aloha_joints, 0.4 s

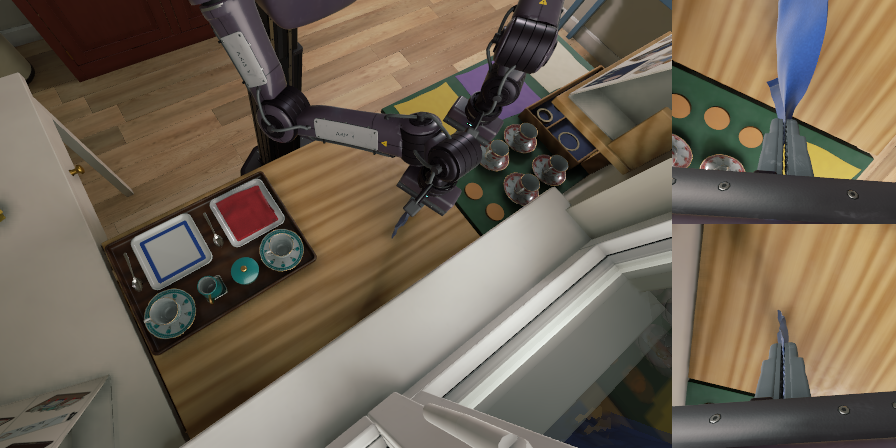R joints 33 -3 -27 82 29 -115 72, 558 -70 246, 0 0 -100, -96 -29 0, 2. L joints 102 29 -115 95 -70 8 82, 498 131 245, 0 0 -100, -96 -29 0, 2. Torso joints 855. Base. Camera 630 -444 886, -21 30 -93, 62 78 12
[1.773, 0.506, -1.999, 1.651, -1.228, 0.145, 1.424, 0.02, 0.571, -0.053, -0.474, 1.434, 0.499, -2.011, 1.257, 0.02, 0.855, 0.000, 0.000, 0.000]

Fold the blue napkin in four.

[1.713, 0.519, -2.007, 1.731, -1.190, 0.062, 1.487, 0.00, 0.455, -0.008, -0.493, 1.532, 0.518, -1.984, 1.254, 0.00, 0.855, 0.000, 0.000, 0.000]
